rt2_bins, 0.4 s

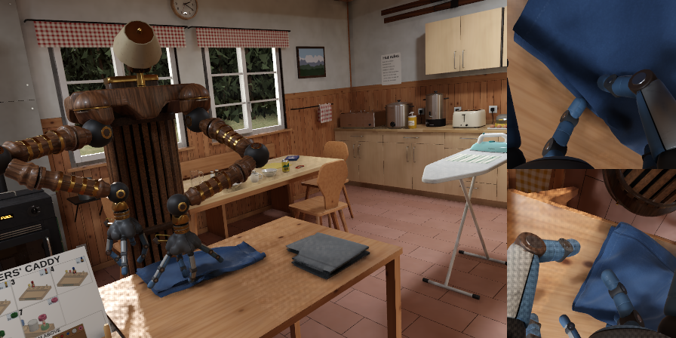R 346 -255 884, 1 0 -100, 37 93 0, 50, tips 0 -35 179, 146 0 158, 0 35 179, -146 0 157. L 548 -101 834, 0 -1 -100, -100 0 0, 30, tips 0 25 179, 144 0 160, 0 -25 179, -145 0 158. Base. Camera 1796 -564 1481, -82 53 -20, 56 82 -10

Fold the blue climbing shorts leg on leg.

0 128 128 128 128 128 128 190 128 128 128 128 128 128 128 128 128 128 128 128 128 129 119 128 128 128 215 128 128 128 128 128 128 128 128 128 128 128 128 128 128 128
